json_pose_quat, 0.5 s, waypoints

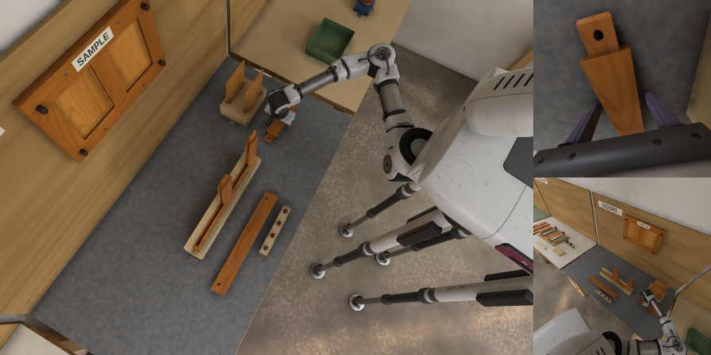R 695 -27 16, 4 -31 -95, 99 13 0, 74. Base. Camera 386 633 1143, 16 -35 -92, -78 -61 9
{"arm": {"position": [0.695, -0.027, 0.016], "rotation": [0.118, 0.653, 0.741, -0.104], "gripper": 0.074}, "base": [0.000, 0.000, 0.000]}

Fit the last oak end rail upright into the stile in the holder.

{"arm": {"position": [0.696, -0.027, 0.016], "rotation": [0.118, 0.653, 0.741, -0.103], "gripper": 0.040}}
